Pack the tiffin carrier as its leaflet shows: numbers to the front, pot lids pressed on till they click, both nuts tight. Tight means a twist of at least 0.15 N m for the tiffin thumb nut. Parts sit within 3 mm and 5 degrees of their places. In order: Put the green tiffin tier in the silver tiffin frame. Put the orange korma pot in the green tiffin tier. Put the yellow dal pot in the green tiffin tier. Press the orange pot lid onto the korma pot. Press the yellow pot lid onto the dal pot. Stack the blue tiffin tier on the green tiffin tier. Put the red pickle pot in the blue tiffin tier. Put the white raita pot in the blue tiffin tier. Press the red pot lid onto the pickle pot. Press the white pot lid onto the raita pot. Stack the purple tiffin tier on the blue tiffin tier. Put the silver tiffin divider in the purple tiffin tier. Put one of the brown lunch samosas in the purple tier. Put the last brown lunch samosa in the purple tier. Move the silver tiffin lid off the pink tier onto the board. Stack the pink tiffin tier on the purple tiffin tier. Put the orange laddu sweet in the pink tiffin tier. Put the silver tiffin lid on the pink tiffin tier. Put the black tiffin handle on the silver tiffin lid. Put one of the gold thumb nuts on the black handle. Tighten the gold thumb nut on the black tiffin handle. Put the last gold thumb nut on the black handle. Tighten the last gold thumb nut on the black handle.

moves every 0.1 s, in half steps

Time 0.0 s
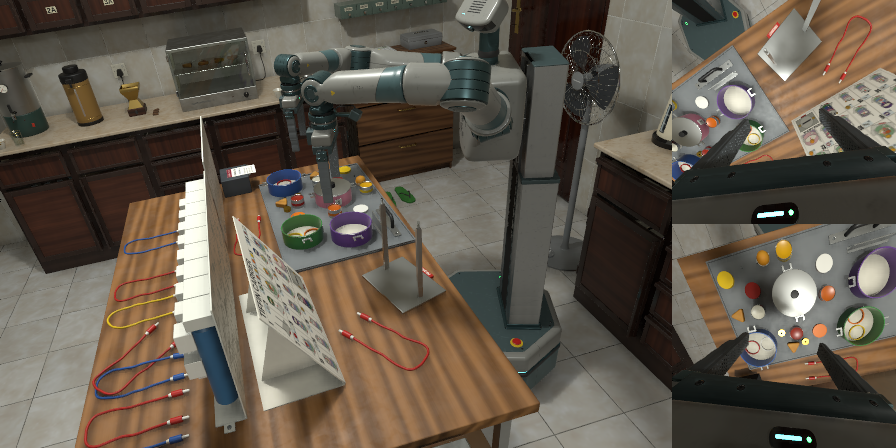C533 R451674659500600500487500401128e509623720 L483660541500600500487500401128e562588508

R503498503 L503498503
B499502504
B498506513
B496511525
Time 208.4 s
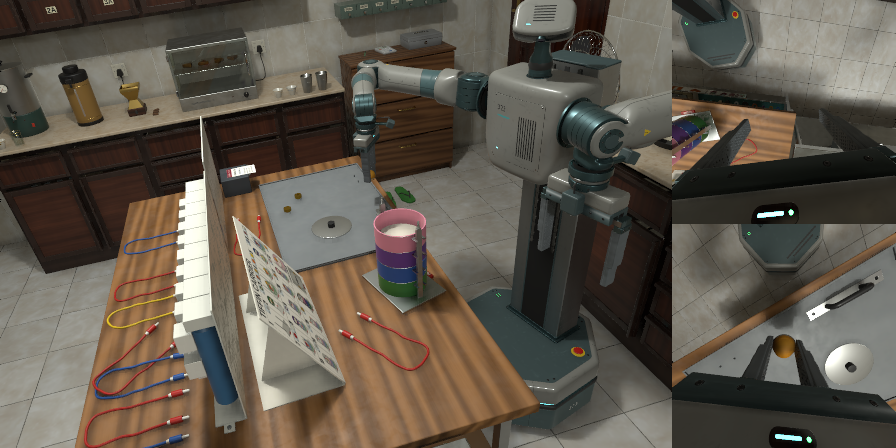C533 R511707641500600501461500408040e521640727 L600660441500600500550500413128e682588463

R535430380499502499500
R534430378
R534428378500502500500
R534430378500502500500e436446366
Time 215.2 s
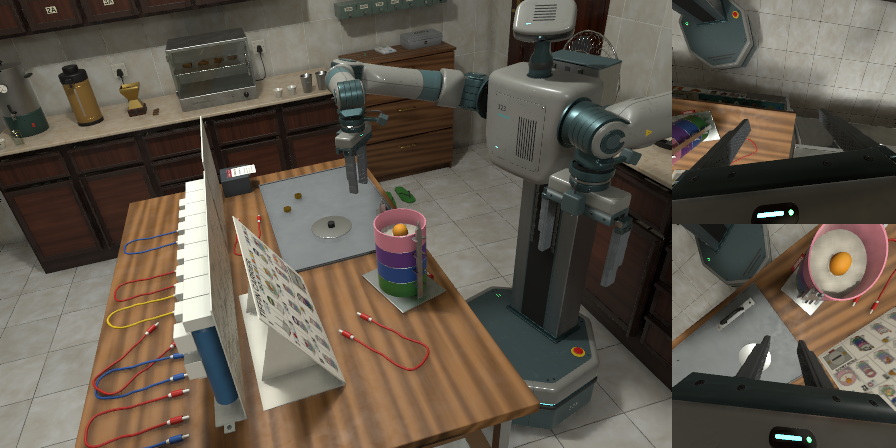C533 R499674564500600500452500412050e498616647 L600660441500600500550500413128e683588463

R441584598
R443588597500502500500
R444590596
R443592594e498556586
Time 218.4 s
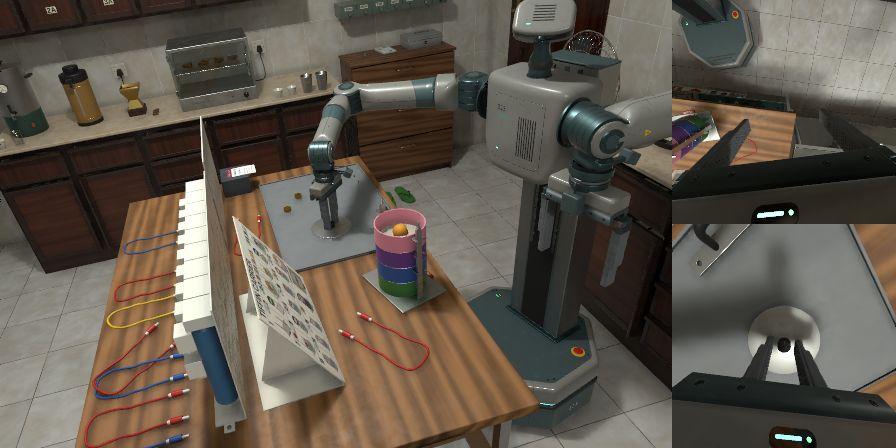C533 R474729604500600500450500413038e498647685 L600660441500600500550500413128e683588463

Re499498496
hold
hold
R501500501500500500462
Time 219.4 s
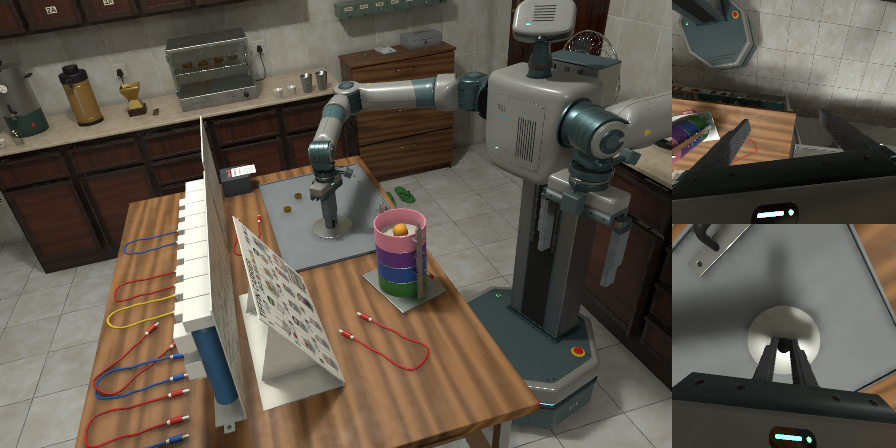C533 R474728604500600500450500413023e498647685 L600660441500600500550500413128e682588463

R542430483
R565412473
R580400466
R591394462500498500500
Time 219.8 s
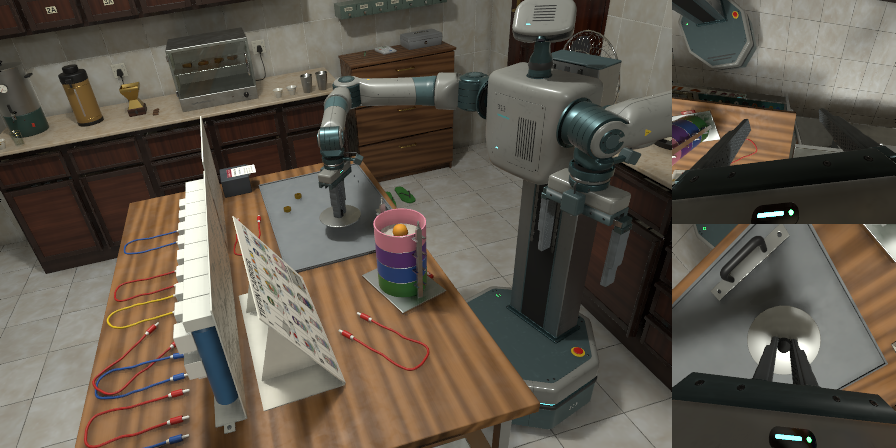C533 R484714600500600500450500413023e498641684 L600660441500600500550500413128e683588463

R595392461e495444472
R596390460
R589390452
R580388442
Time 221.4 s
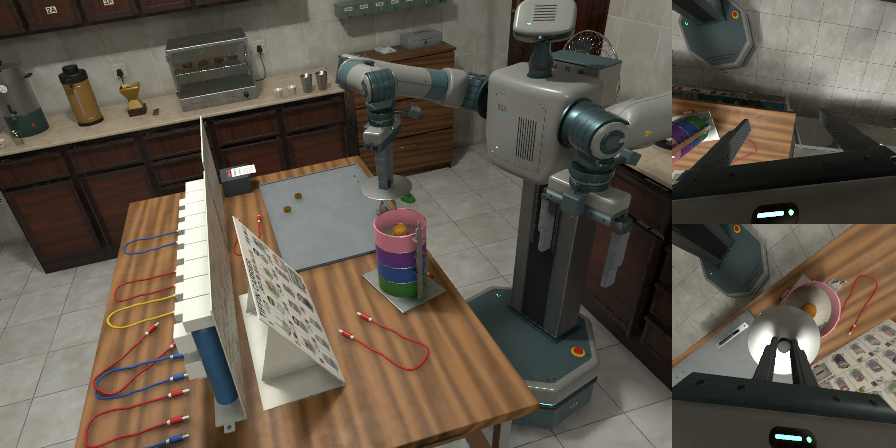C533 R519662540500600501453501412023e505608626 L600660441500600500550500413128e682588463

R543518381497498500500
R535534402
R522546439497498500500
R512546469
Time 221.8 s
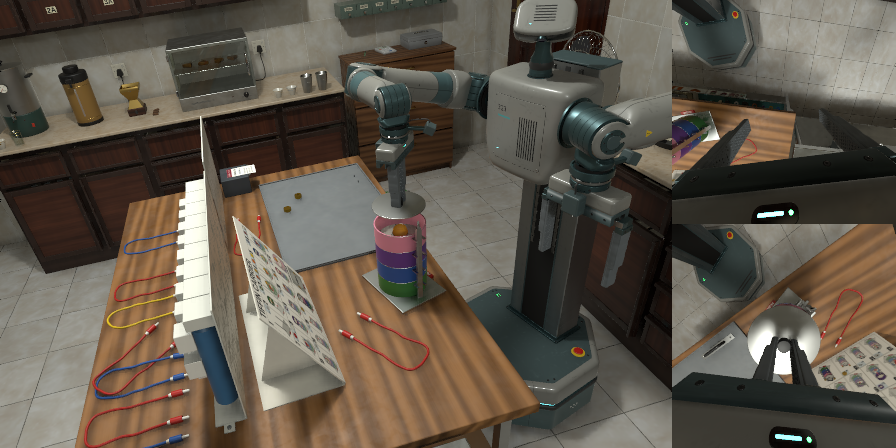C533 R525667525501600501454501411023e511610609 L600660441500600500550500413128e682588463

R503532492
R501516501
hold
hold
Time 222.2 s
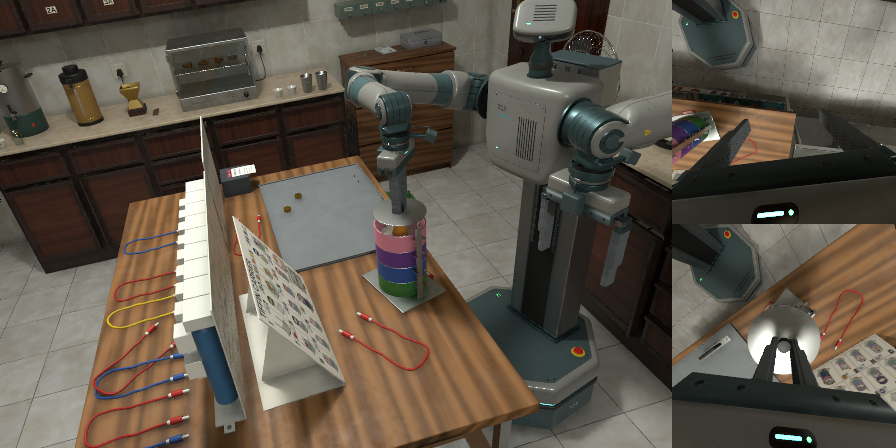C533 R525671524501600500454500411023e511613608 L600660441500600500550500413128e682588463

hold
hold
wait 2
R500498506
hold
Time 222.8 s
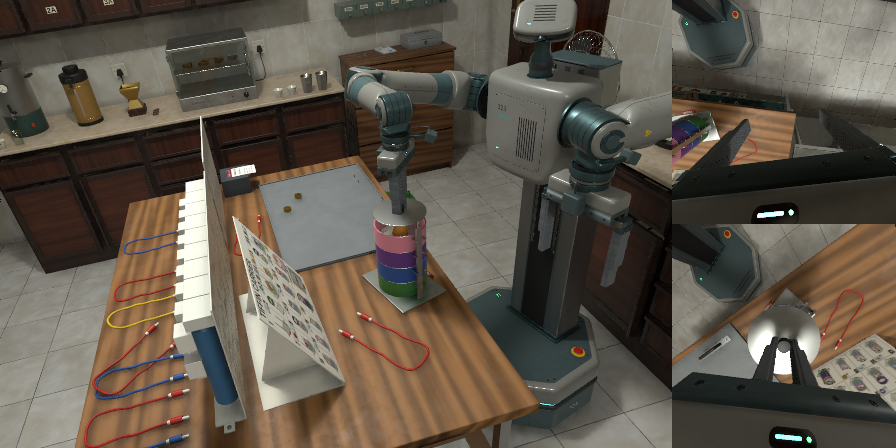C533 R525671524501600500454500411023e511613608 L600660441500600500550500413128e683588463

hold
R501498504
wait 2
R501508504
R503518503
R503530503
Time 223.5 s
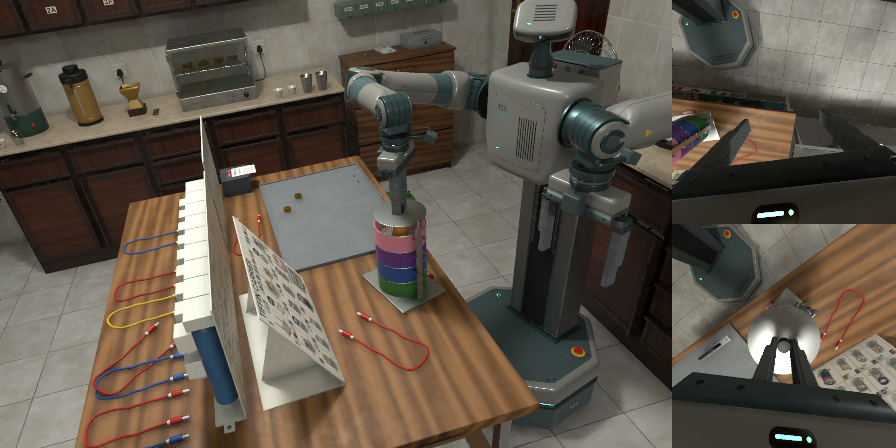C533 R525672524501600500454500411023e510614608 L600660441500600500550500413128e682588463

R501534501e499512496
R500532503e497514497
R500526503
R501516504
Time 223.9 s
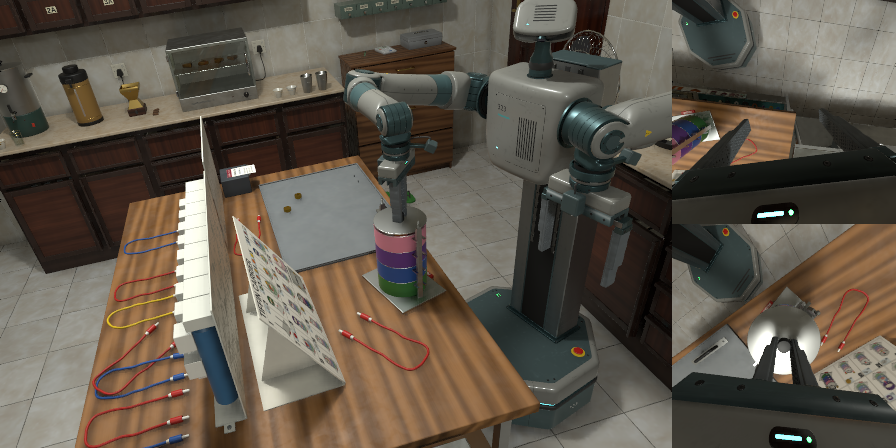C533 R525678524501600500454500411023e510616608 L600660441500600500550500413128e682588463

hold
hold
hold
hold
R503500503500500500510
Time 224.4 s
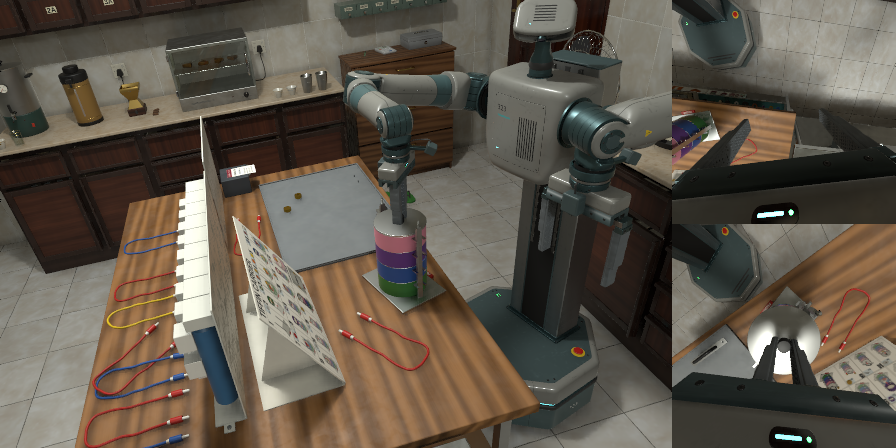C533 R525679524500600500454500411023e509616608 L600660441500600500550500413128e682588463

hold
hold
hold
R501492504
R500468508
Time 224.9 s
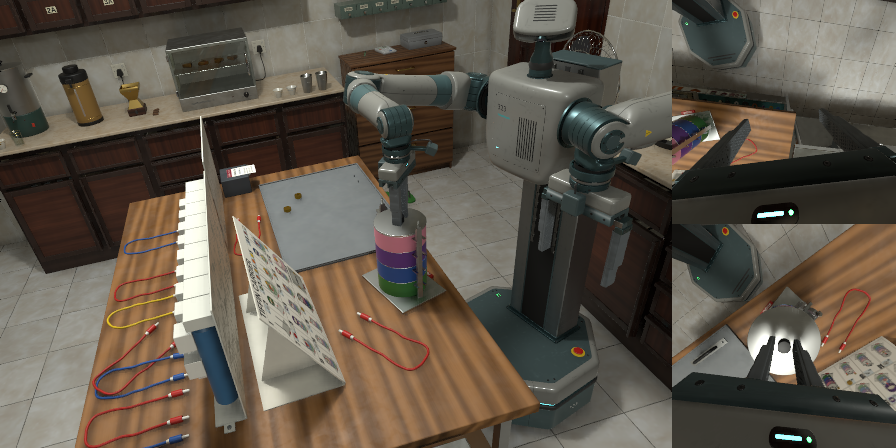C533 R525679524500600500454500411033e509616608 L600660441500600500550500413128e682588463

R499440517500504500500
R498422545500512500500
R498420581500524500500
R497442615500534500500
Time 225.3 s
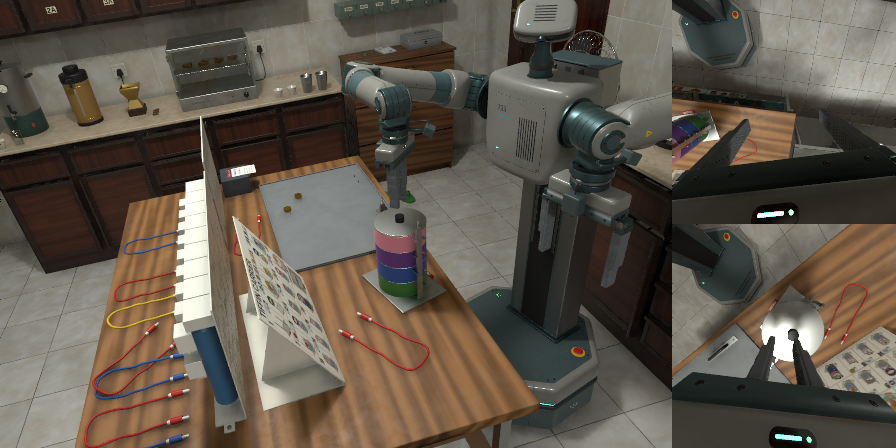C533 R525667532500600500447500415033e509611613 L600660441500600500550500413128e683588463

R494468637500540500500
R495502647500542500500
R495526647501542499500e465504633
R496550643501542499500
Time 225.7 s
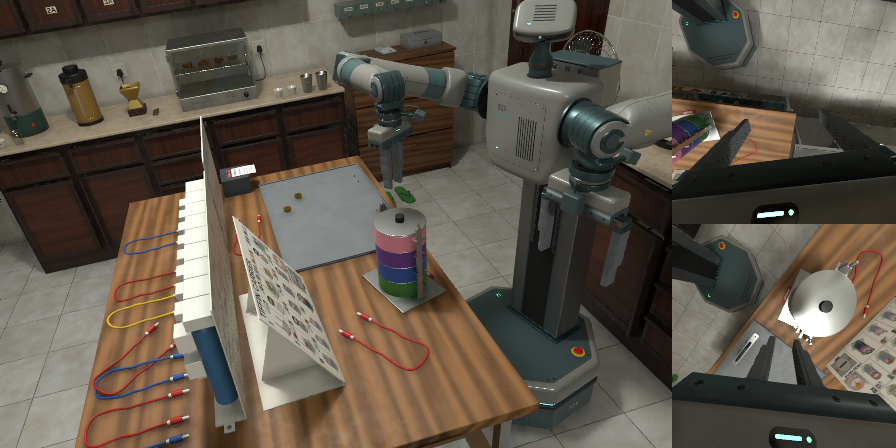C533 R524667551500600499431499427033e503608634 L600660441500600500550500413128e682588463

R496568637501540499500
R498580630501538499500
R497590626501536499500
R497594620501534499500
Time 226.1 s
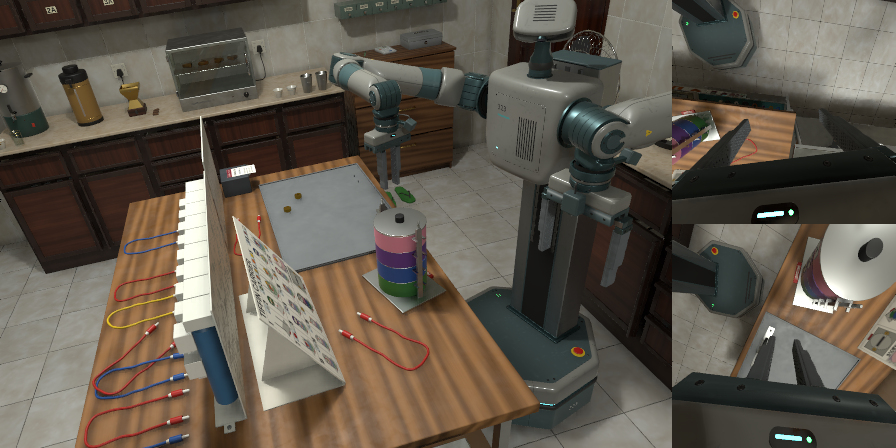C533 R523680574500600499416499446033e499613654 L600660441500600500550500413128e683588463

R497598617501534499500
R499598616501534499500e496558607
R499598613501532499500e502558608
R499594608501530499500e508552599
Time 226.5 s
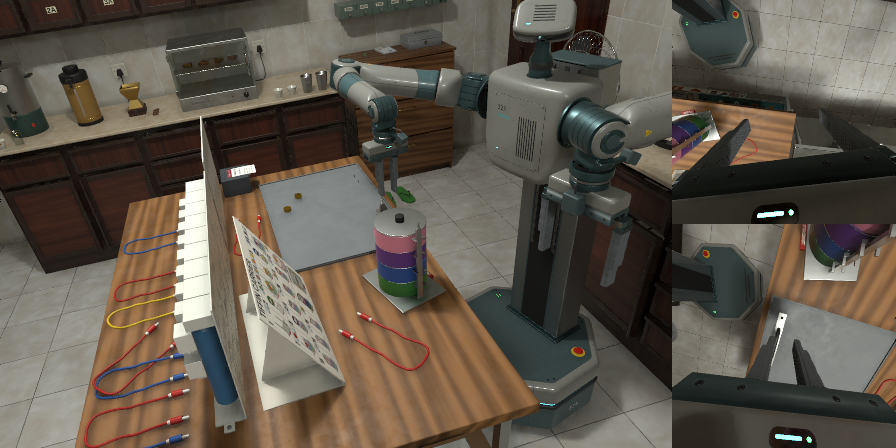C533 R522694590500600500408500460033e498623672 L600660441500600500550500413128e683588463

R499590596500526500500
R500574571500520500500
R501558548500514500500
R501534524
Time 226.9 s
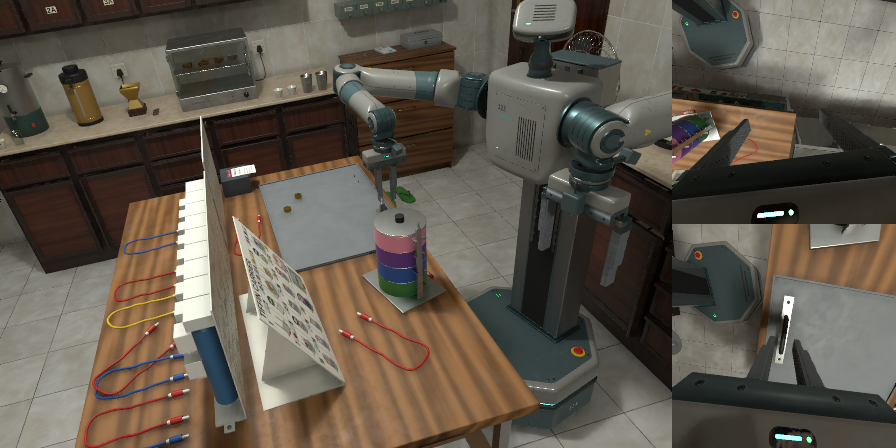C533 R522708603500600500404500472033e499630684 L600660441500600500550500413128e682588463

hold
hold
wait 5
R500500500
hold
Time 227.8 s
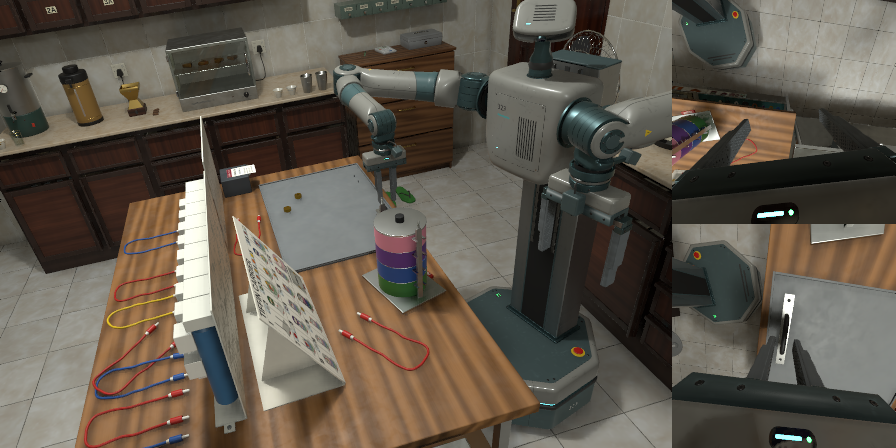C533 R522710604500600500404500473033e499632685 L600660441500600500550500413128e682588463

hold
hold
R503516503500500500495
R503536503
R501554504
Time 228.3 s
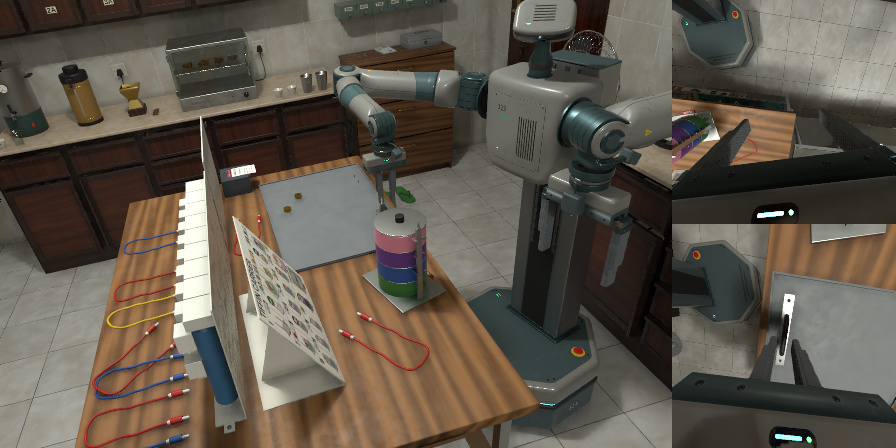C533 R521711604500600500404500473028e499633685 L600660441500600500550500413128e682588463

R500562503
R500556503
R501544501
R503526503
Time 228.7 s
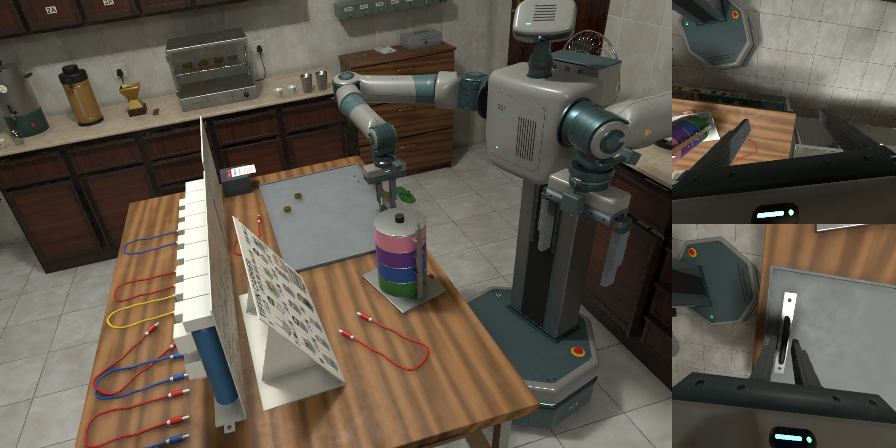C533 R521721604500600500404500473028e498639684 L600660441500600500550500413128e682588463

hold
hold
R501500501
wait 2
R501500501500498500473
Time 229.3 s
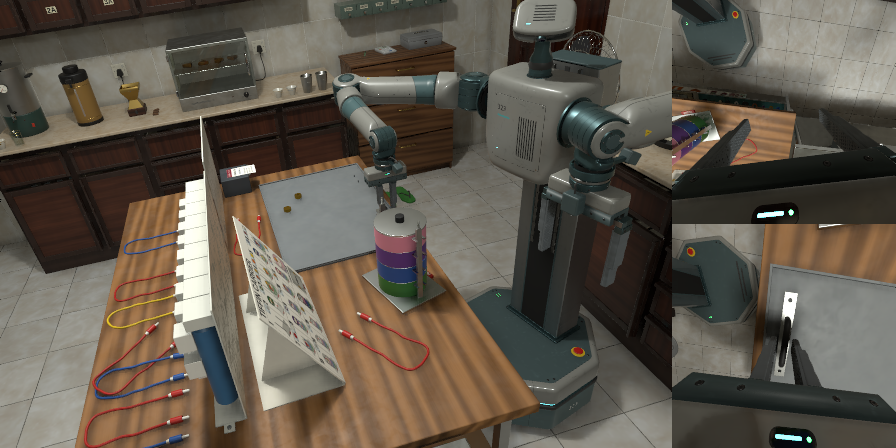C533 R522723604500600500404500473028e498640684 L600660441500600500550500413128e682588463

hold
hold
R500498503500500500500
R500488503
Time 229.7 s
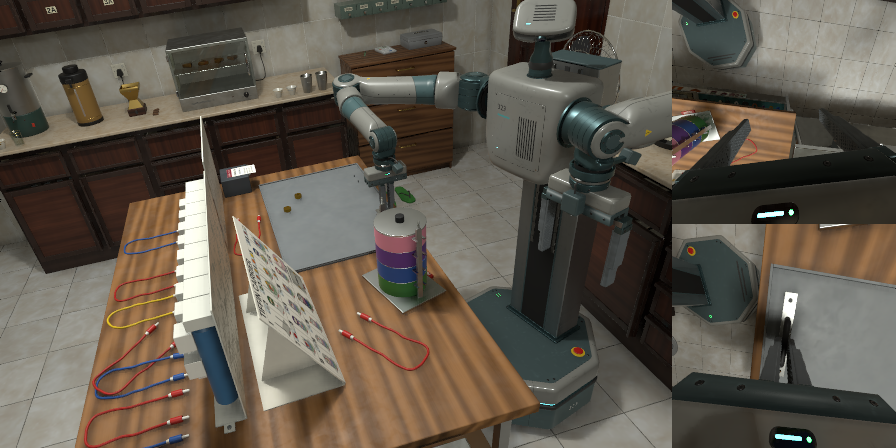C533 R522723604500600500404500473011e498640684 L600660441500600500550500413128e682588463

R501466501e501474499
R501436499
R500406494
R502384485
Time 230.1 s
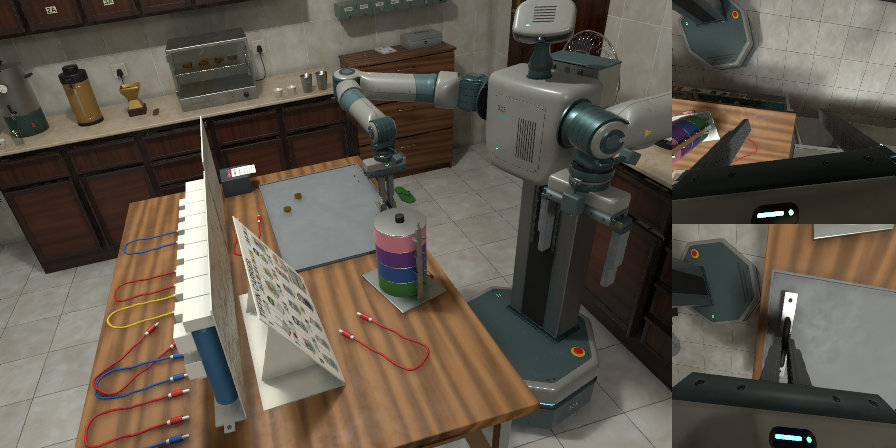C533 R521713603500600500404500473011e499635684 L600660441500600500550500413128e682588463

R501372472500498500500
R500370456500496500500e500424456
R501374439500494500500e499422438
R501380425500492500500e500422421
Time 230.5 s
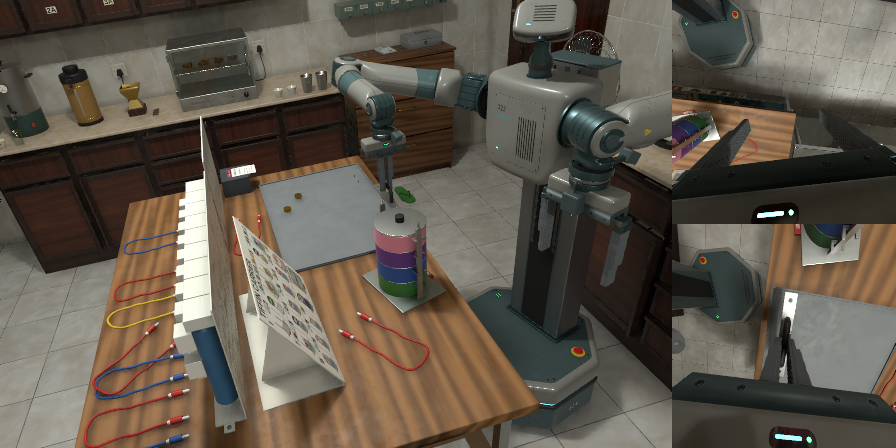C533 R521692596500600500404500471011e499623679 L600660441500600500550500413128e682588463

R502390411500492500500
R502396402500490500500
R501402398500490500500
R501404392499490501500
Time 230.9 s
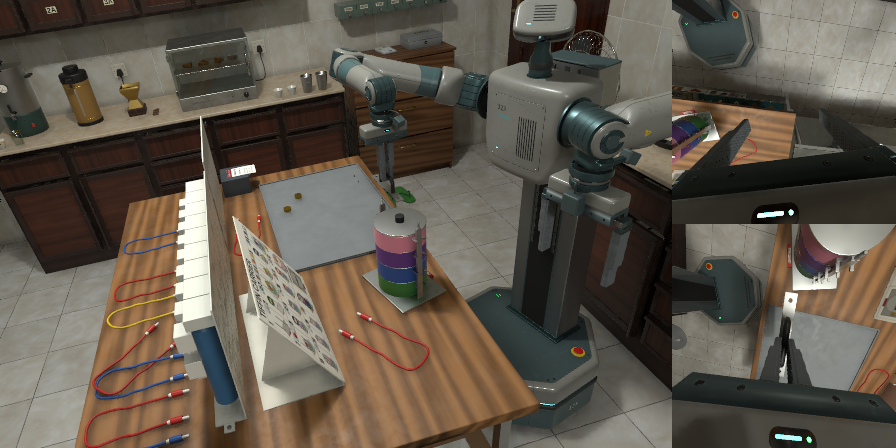C533 R521676580501600501406501466011e499612664 L600660441500600500550500413128e682588463

R501408392499490501500
R501412390499490501500
R501418387499490501500
R500428380499490501500e530462379
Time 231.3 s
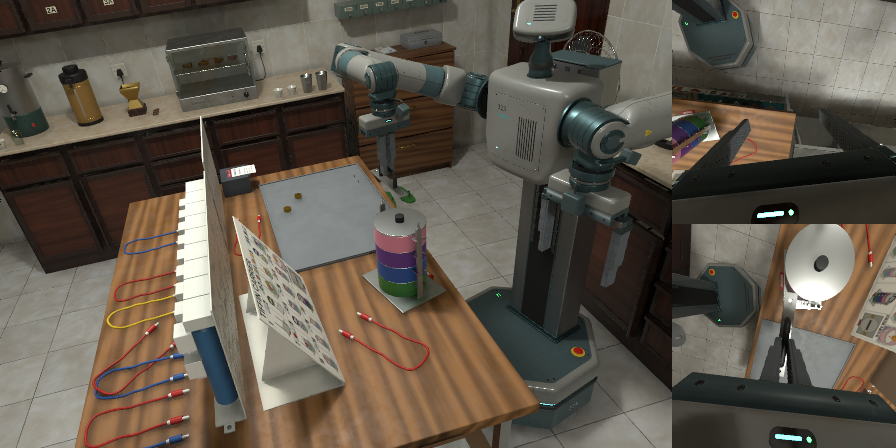C533 R521662562500600501408501461011e502605646 L600660441500600500550500413128e682588463

R500440374499490501500e536468374
R501454368499488501500e539480371
R502472364499488501500e543492367
R502488367499488501500
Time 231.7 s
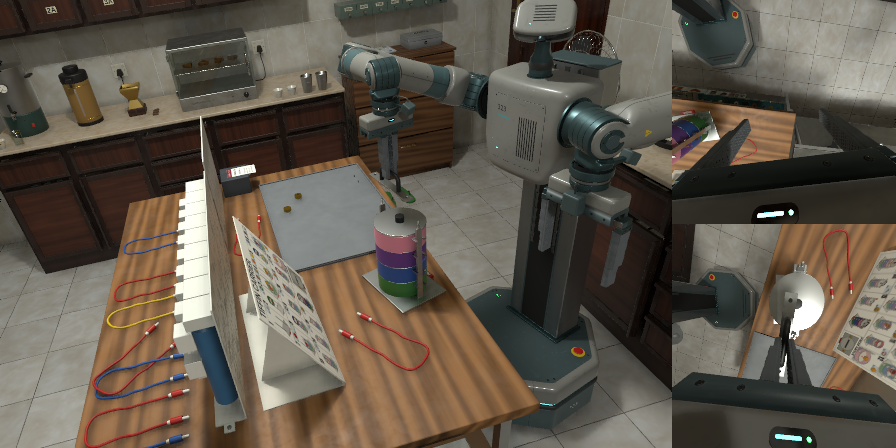C533 R521656543501600501410501455011e508601626 L600660441500600500550500413128e682588463

R499500375499488501500
R498512398
R498518428497494500500
R500520459
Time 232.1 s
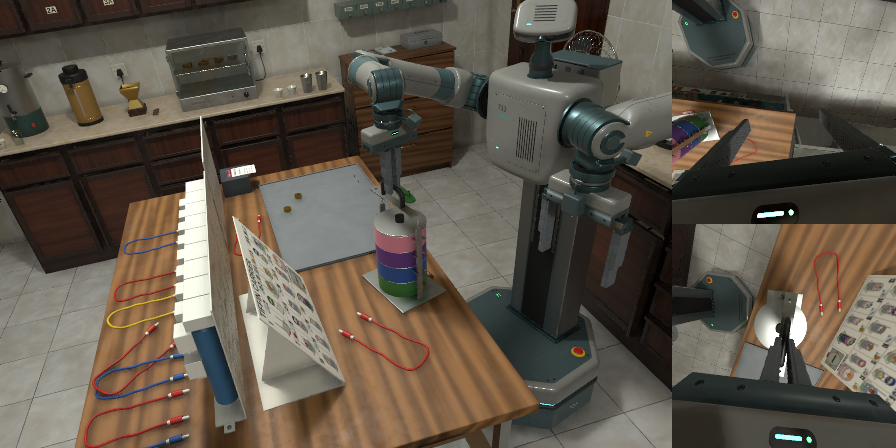C533 R521657524501600501413501451011e514602609 L600660441500600500550500413128e682588463

R499512484499498501500
R499506496499498501500
hold
hold
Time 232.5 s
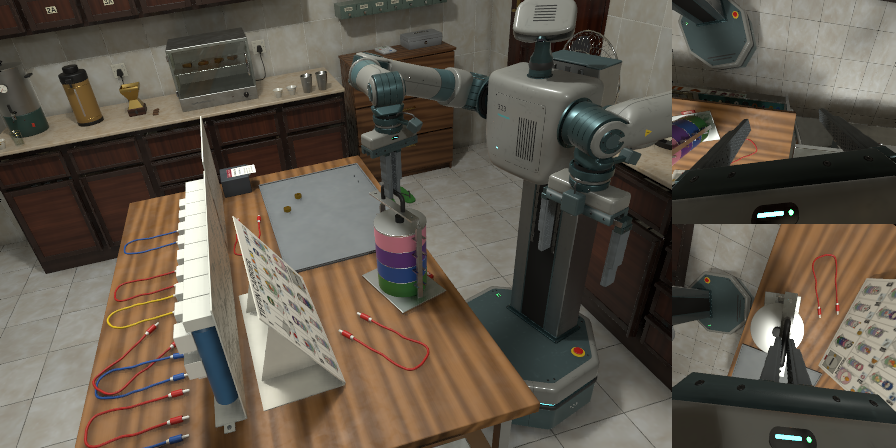C533 R521658522500600500414500450011e515604606 L600660441500600500550500413128e682588463

hold
R508498509
R515500513
R521500516
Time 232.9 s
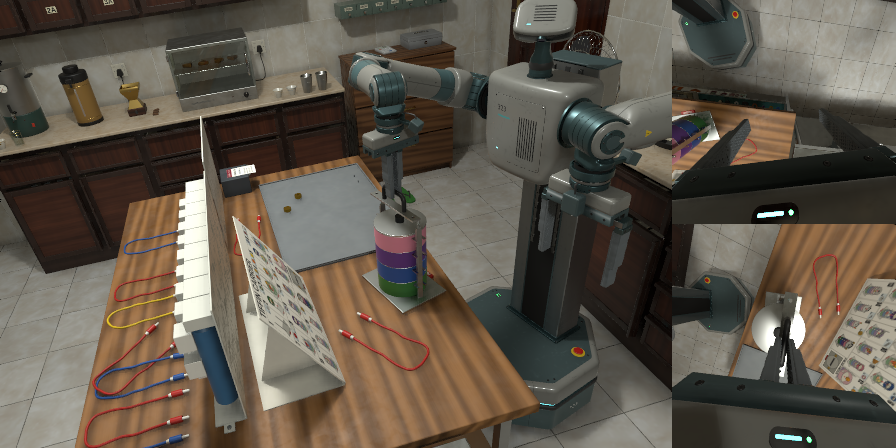C533 R522659523500600500414500450011e515604607 L600660441500600500550500413128e683588463

R521502516
R518508513
R514518509
R508530506
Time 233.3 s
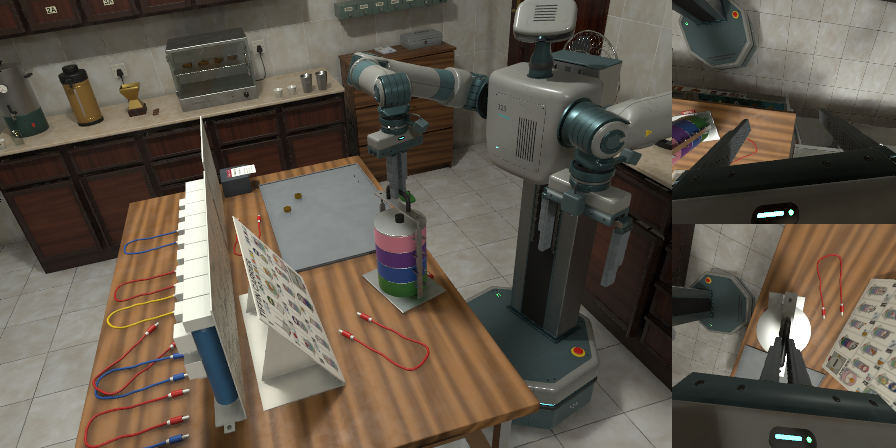C533 R525661524500600500414500450011e514604608 L600660441500600500550500413128e683588463

R504536504
R501534504
R501528504
R501518504
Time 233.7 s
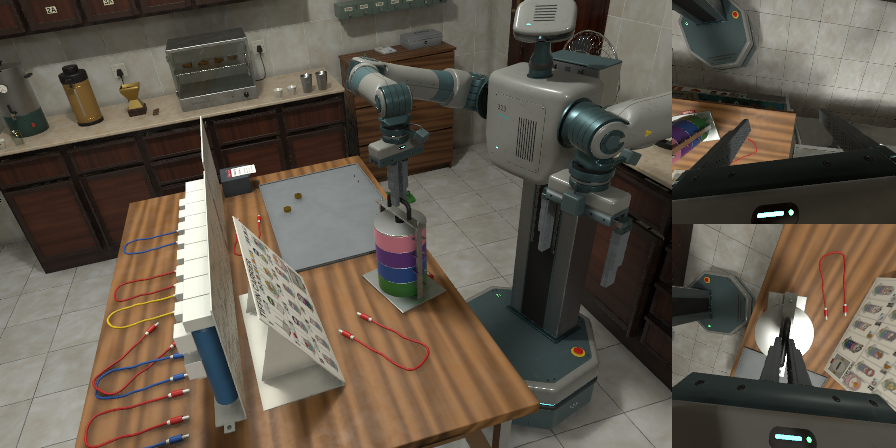C533 R525666524500600500414500450011e513607609 L600660441500600500550500413128e682588463

hold
hold
R501502504500500500529
hold
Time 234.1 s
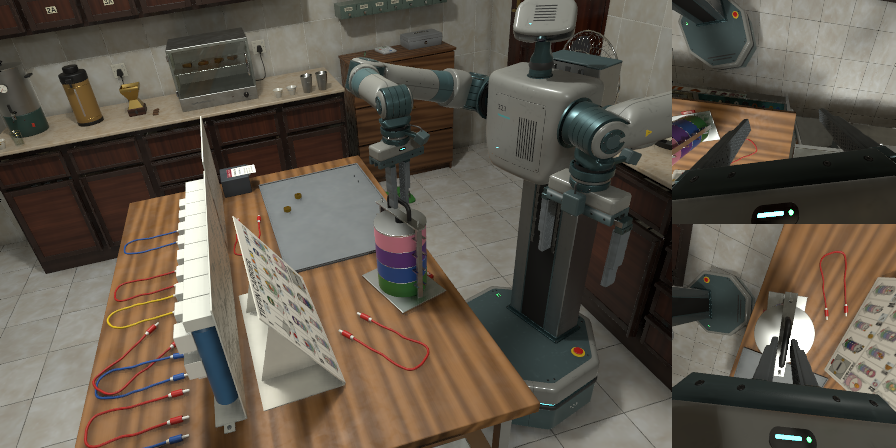C533 R525667525500600500414500450037e512607609 L600660441500600500550500413128e682588463

hold
hold
R501492501
R500468503
R497442508499498501500
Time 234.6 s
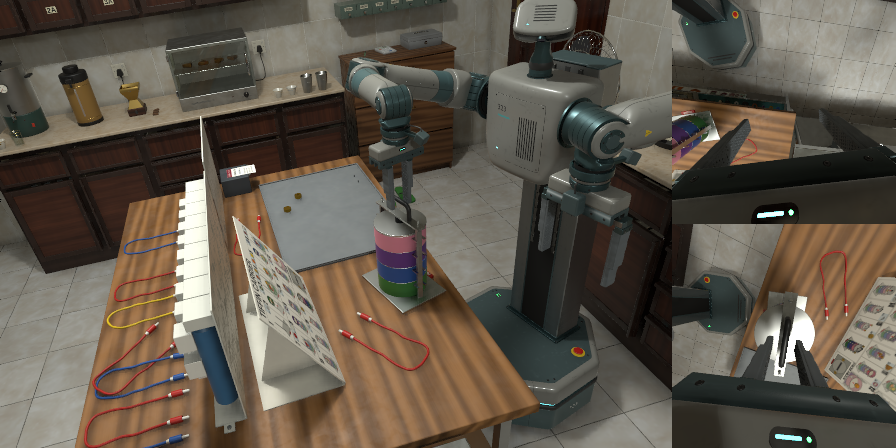C533 R525667525500600500414500450040e512607608 L600660441500600500550500413128e682588463

R476432533499494501500
R454440565500488500500
R430460592500482500500
R417480610500480500500e460502598
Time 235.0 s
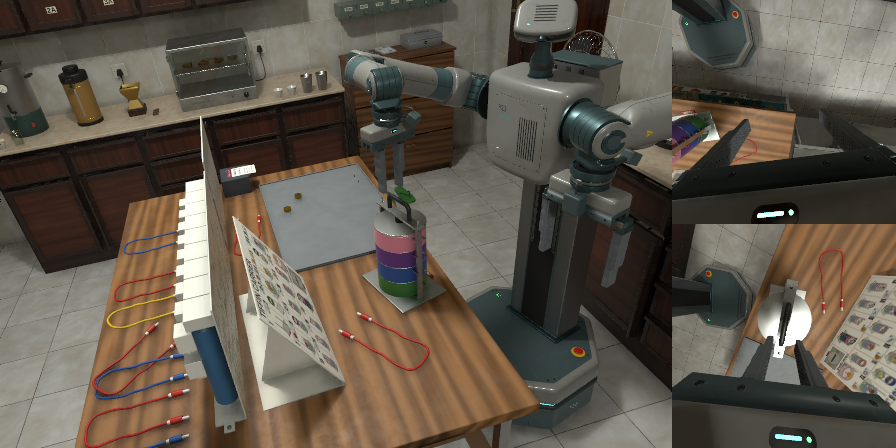C533 R521658530500600500416500446040e510603616 L600660441500600500550500413128e682588463

R409492617500478500500e459508606
R408496618501478499500
R409498620501476499500
R409498620501476499500
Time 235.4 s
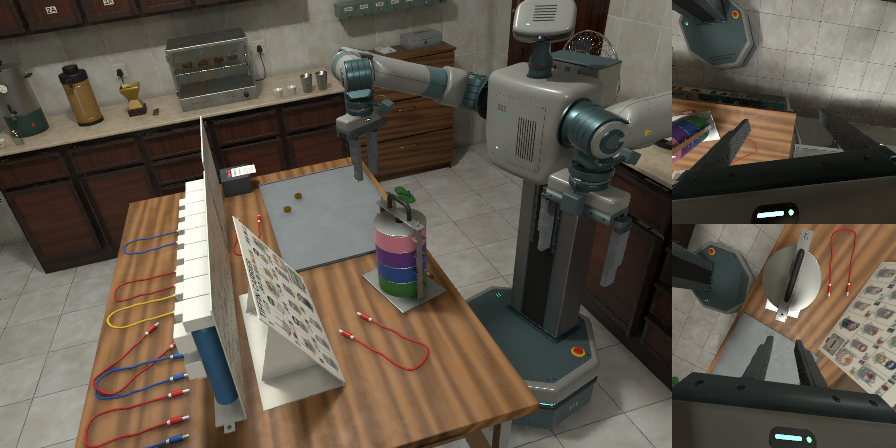C533 R506656548500600500423500437040e504605634 L600660441500600500550500413128e683588463

R409502620500478500500
R408506618500478500500
R411526616501478501500
R417548610501478501500e484540589
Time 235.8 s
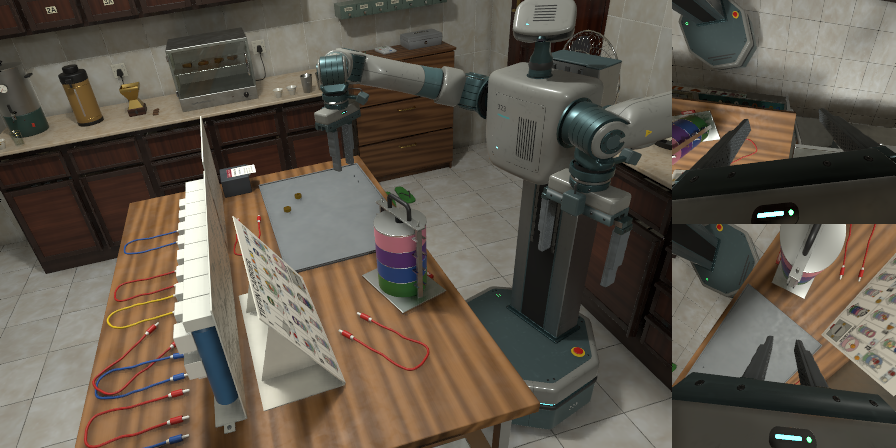C533 R491657566500600499432500427040e500610651 L600660441500600500550500413128e683588463

R420568605501480501500
R423576602500482500500
R421580600500482500500
R423582602500482500500
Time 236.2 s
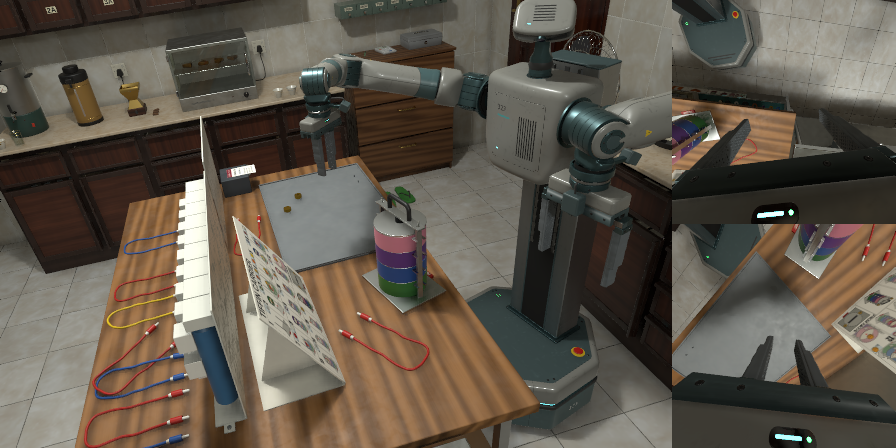C533 R476669584500600500441500419040e498618666 L600660441500600500550500413128e683588463

R424582601501480501500
R424582601501480501500
R426584599501482501500
R423584599500482500500e505544555
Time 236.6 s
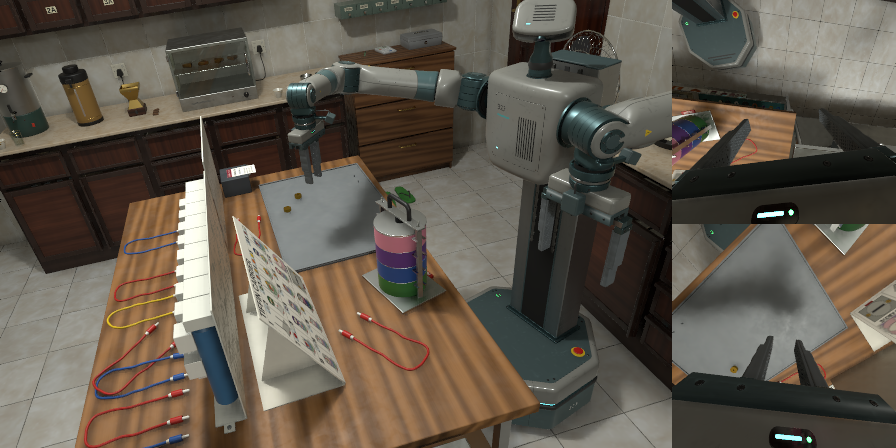C533 R464682600500600500450500413040e498627677 L600660441500600500550500413128e683588463

R424584598500482500500
R423582599500482500500
R426582599500482503500
R426582599500480503500
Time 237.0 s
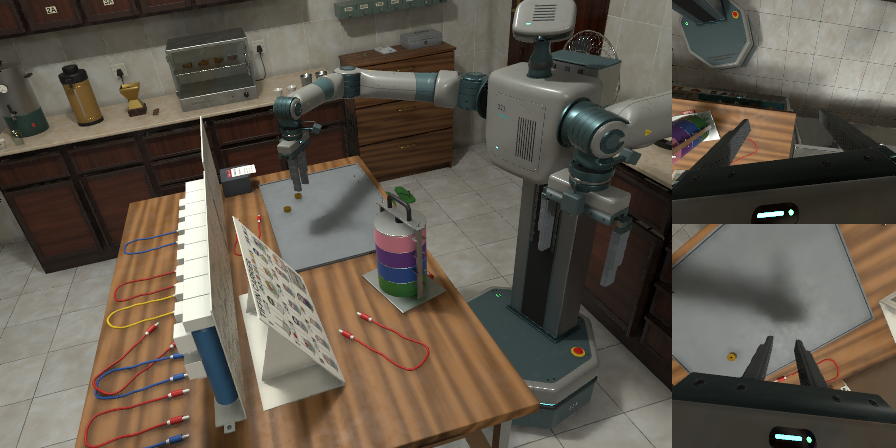C533 R453694613501600500458501409040e499633686 L600660441500600500550500413128e683588463

R426582599500480503500
R424582598501482501500
R430580592501482501500
R436574581501484501500
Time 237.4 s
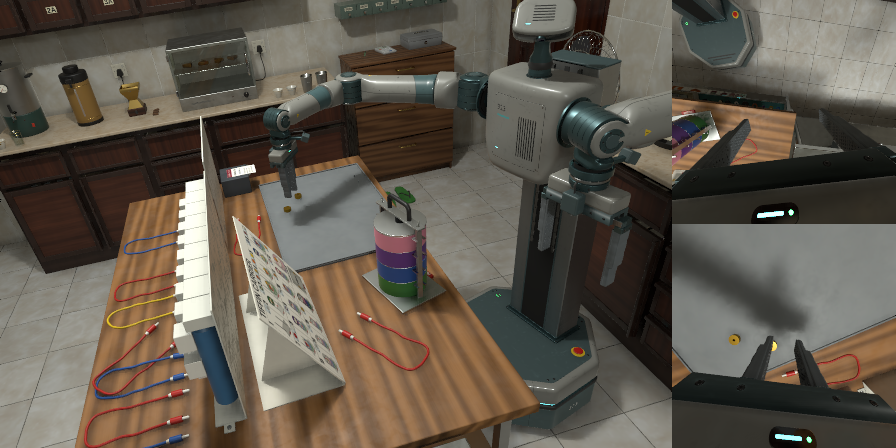C533 R440708629501600500468500405040e500640690 L600660441500600500550500413128e683588463

R455564561
R473552539500494503500
R488532519
hold
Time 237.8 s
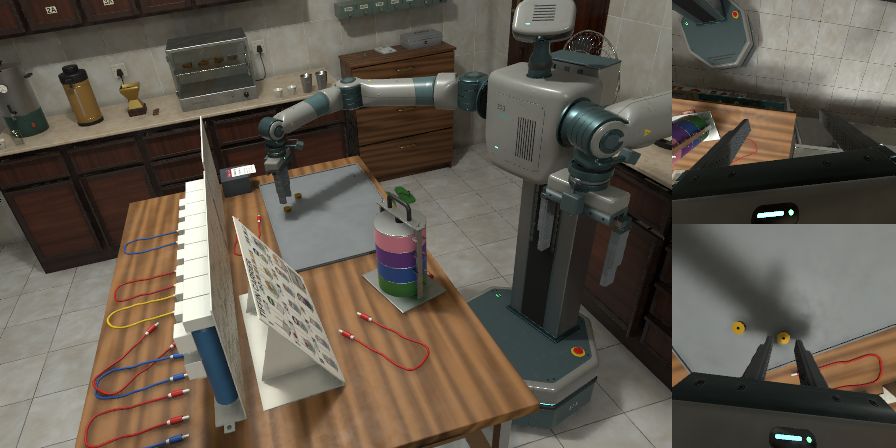C533 R433719638500600500474500403040e500645691 L600660441500600500550500413128e683588463

hold
R501500501500500500500
hold
hold
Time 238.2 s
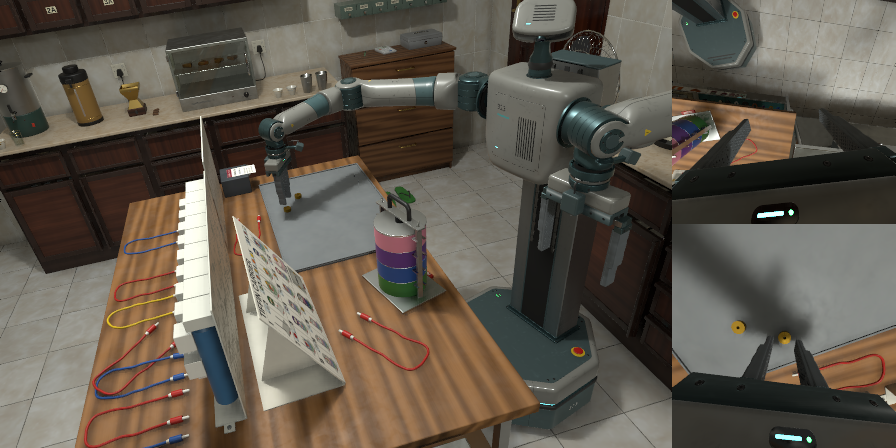C533 R433720639500600500474500403040e500645691 L600660441500600500550500413128e683588463

hold
R501524499
R503548497
R503562497
R503558500
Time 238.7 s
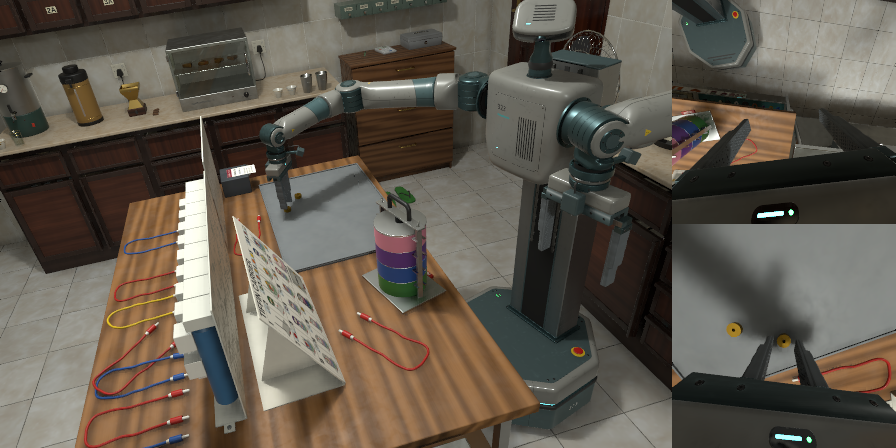C533 R433725638500600500474500403040e500648690 L600660441500600500550500413128e683588463

R501538501e498512489
hold
hold
R503502500
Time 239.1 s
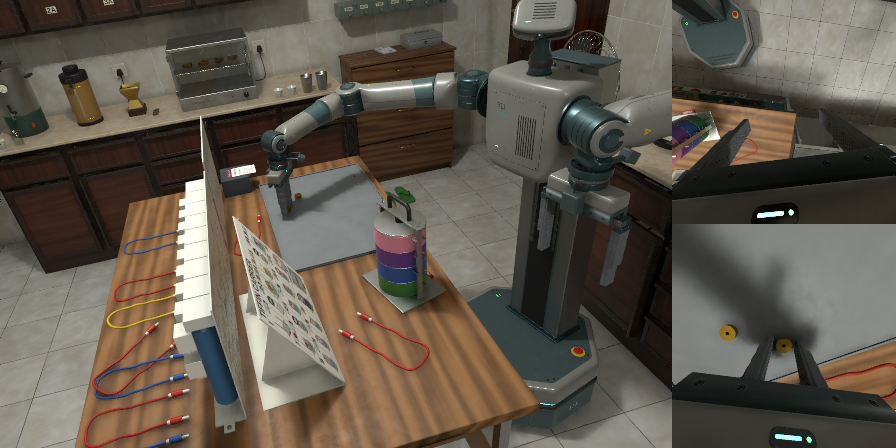C533 R433730638500600500474500403040e500649689 L600660441500600500550500413128e683587462

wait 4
R503496500
hold
hold
R503498500500500500460
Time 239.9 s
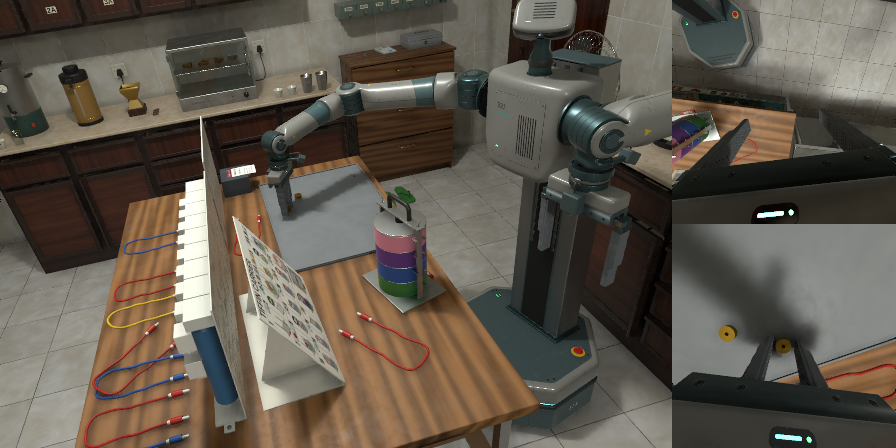C533 R433730638500600500474500403040e500649689 L600660441500600500550500413128e683587462

hold
hold
hold
R504488496500498500500
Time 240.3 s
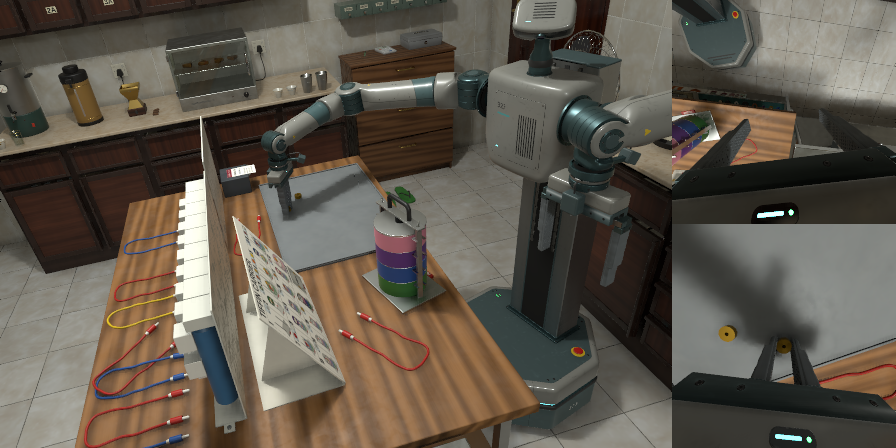C533 R433730638500600500474500403026e500649689 L600660441500600500550500413128e683587462

R512470489500494500500
R524446473500486500500
R541424453499476501500
R555410435500468500500
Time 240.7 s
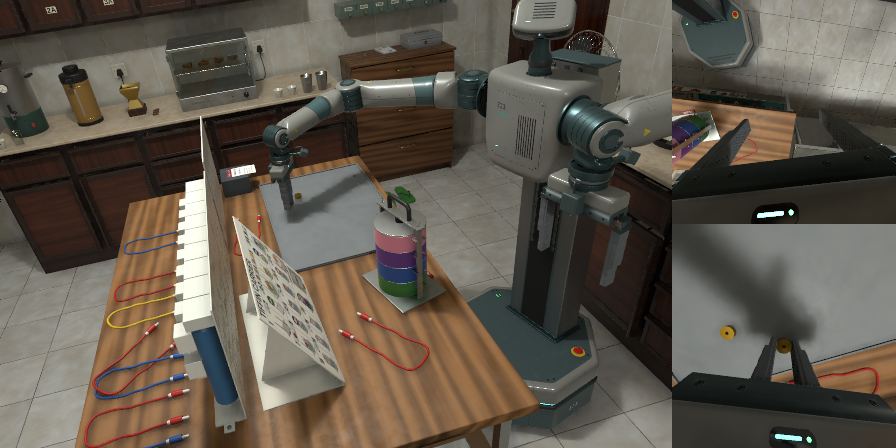C533 R437722633500600500483500402026e500646690 L600660441500600500550500413128e683587462

R566404425500462500500
R571402418499458499500
R574404415499456499500
R574404412500456497500
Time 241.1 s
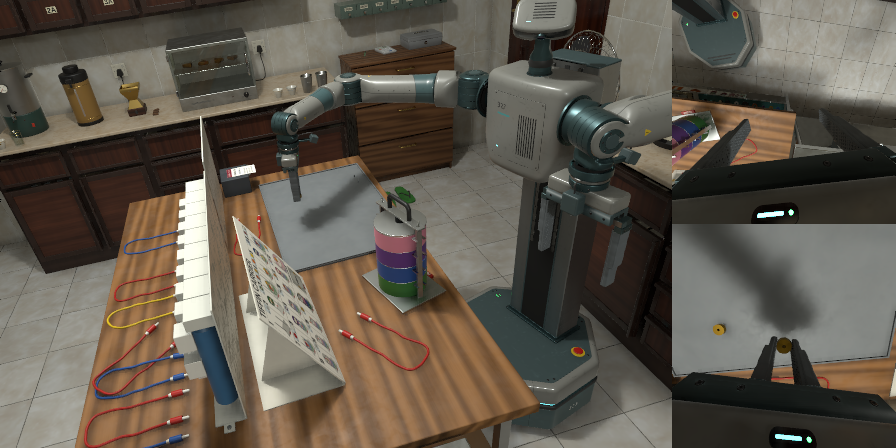C533 R446709622499600500502500400026e500640689 L600660441500600500550500413128e683587462

R574404412501456499500
R575404414501456499500e489452450
R575404414500456500500
R575404414500456500500
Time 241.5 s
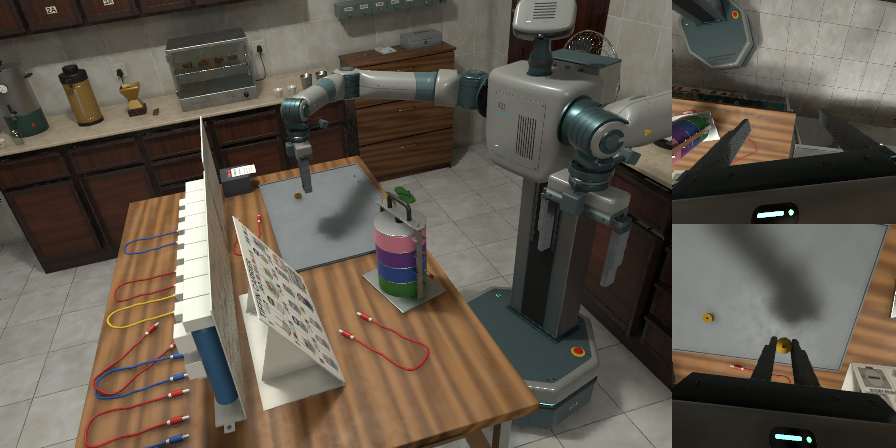C533 R459692606499600500530500404026e498633683 L600660441500600500550500413128e683587462

R575404414499456499500
R575406414499456499500
R574406412499454499500
R577410409500454500500
